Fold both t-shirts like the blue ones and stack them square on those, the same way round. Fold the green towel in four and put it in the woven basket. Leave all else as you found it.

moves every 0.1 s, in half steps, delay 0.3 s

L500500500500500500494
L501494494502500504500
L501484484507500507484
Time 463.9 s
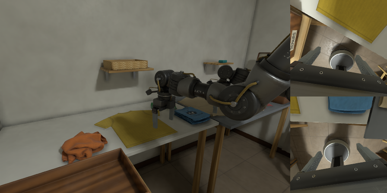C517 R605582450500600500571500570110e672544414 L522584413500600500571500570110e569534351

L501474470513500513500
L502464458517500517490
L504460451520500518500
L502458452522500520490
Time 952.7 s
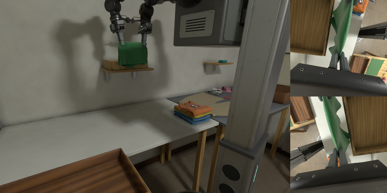C517 R496497508492598480452514587007e562418530 L464497491522598497547486413008e454417431

R504498498498500500500
R502500500
hold
hold
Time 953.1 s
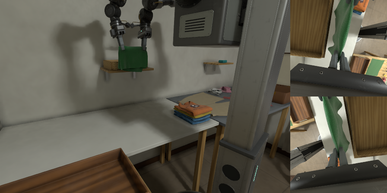C517 R496500508494598480453515587007e562420530 L464500491522597496547485413008e453418432

hold
hold
L502500498
hold
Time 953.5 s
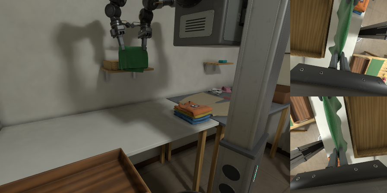C517 R496500508493598479453516587007e562420531 L464500491522597496547485413008e453418432

hold
hold
hold
hold
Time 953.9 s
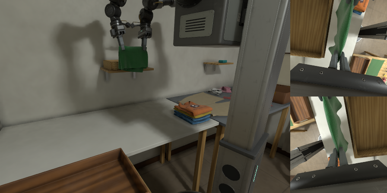C517 R496500508493598479453515587007e562420531 L465500491522597496547485413008e453418432

hold
hold
hold
hold
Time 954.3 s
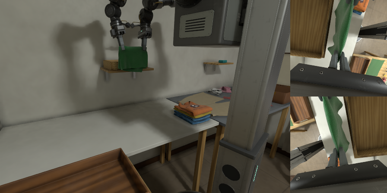C517 R496500508493598479453515587007e562420531 L465500491522597496547485413008e453418432

hold
hold
hold
hold
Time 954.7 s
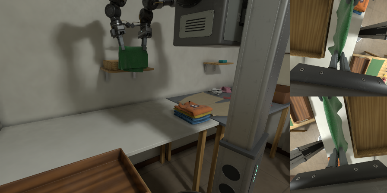C517 R496500508493598479453515587007e562420531 L465500491522597496547485413008e453418432

hold
hold
hold
R497508506 L496508504496500498500
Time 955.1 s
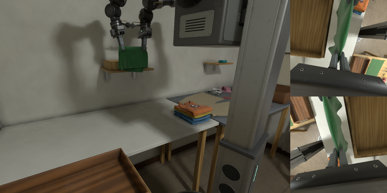C517 R496500508493598479453515587007e562420531 L465500491522597496547485413008e453418432

R493516513498500498500 L493516513
R490524523 L488524523
R485526531 L484526529
R481524536 L481524534
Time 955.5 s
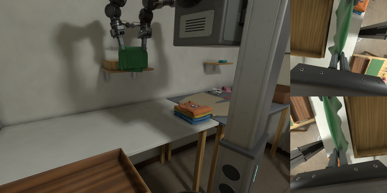C517 R496501509493598479453515587007e561421530 L464501491523597495547484413008e455420434

R481518536 L481518536
R481514538502500502500 L479512538502500502500
R479510540504500504500 L479510538504500504500
R477508540506500503500 L479510540506500503500
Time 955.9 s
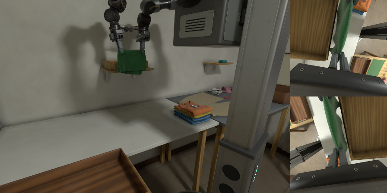C517 R492506515494597478453517587007e558425529 L461506498523597494547483413008e461425442

R477508540510500505500 L477508540508500505500
R478506542513500507500 L475508540513500507500
R479506540515500509500 L477506538515500509500
R483504532515500507500e500494496 L483504534515500509500
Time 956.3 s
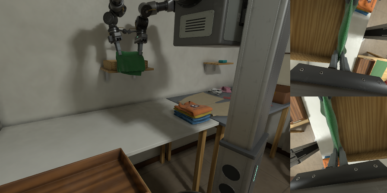C517 R488508523492598481452513587007e554426527 L457508506521598497547487413008e468429449

R488502521512500505500 L488500525513500507500
R493498513 L493500513
hold
R500500500502500502500
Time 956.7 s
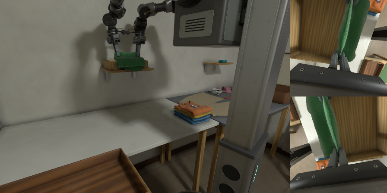C517 R484510530488599490452503588007e553426526 L453510513516599506548497412008e468431449

L500500502502500502500
hold
hold
L500498500502500500500
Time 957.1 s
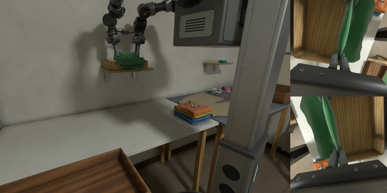C517 R483510531486599492452500588007e554426526 L452510514515599508548500412008e467431449

hold
hold
hold
hold
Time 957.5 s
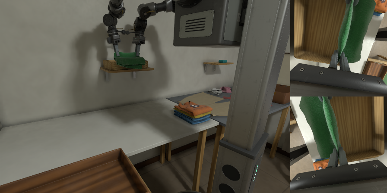C517 R483510531486599493452500588007e554426526 L452510514515599509548500412008e466431448

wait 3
R500508502502500502500 L498508502502500502500
R499516506 L496518504
R497528508504500502500 L495528508504500502500
R493534511506500503500 L493534513506500503500
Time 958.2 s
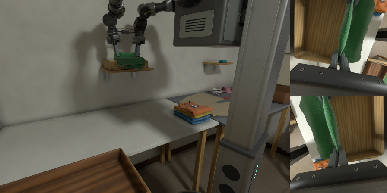C517 R483510531486599493452500588007e554426526 L452510514515598509548500412008e466431448

R491538515508500505500 L491538515508500505500
R491536517508502505500 L489536515510500505500
R491532517510500505500 L488532519510500505500
R490528519513500507500 L488528521513500507500
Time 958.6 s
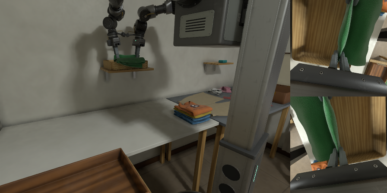C517 R483516533484599495452496588007e553430527 L451516516513598511548503412008e465436448

R486522525515500507500 L486524525515500509500
R484518529515500509500 L484516529517500509500
R483512534515500509500 L481510534517500509500
R481506536517500509500 L479506536517500509500
